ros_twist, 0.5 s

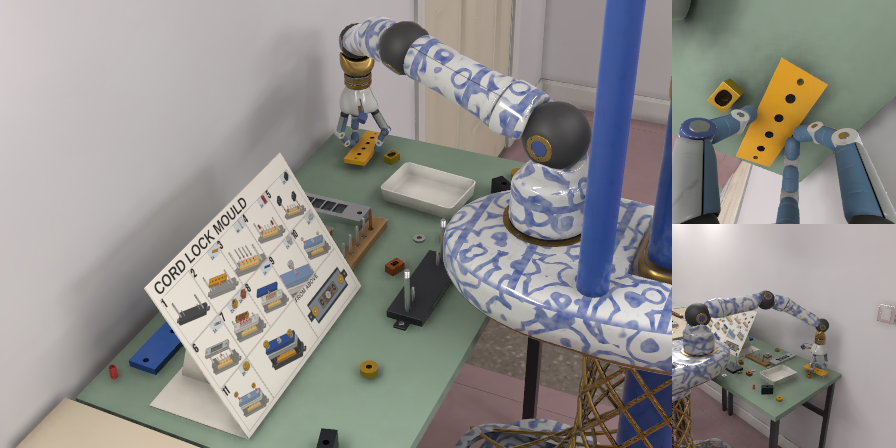R 594 -320 32, 1 0 -100, 100 3 1, 37, tips 0 -42 146, 8 17 141, -9 17 142. Base. Camera -336 1441 1209, 41 -71 -57, -88 -46 -5

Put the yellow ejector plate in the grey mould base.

twist: {linear: {x: -0.080, y: 0.194, z: 0.128}, angular: {x: 0.01, y: 0.00, z: -0.02}}
gripper: {position: 0.022}
thumb: {thumb_x: 0.000, thumb_y: 0.000, thumb_z: 0.000}
index: {index_x: 0.002, index_y: -0.002, index_z: 0.000}
middle: {middle_x: -0.003, middle_y: -0.002, middle_z: 0.000}
cmd_vel: {linear: {x: 0.000, y: 0.000}, angular: {z: 0.000}}
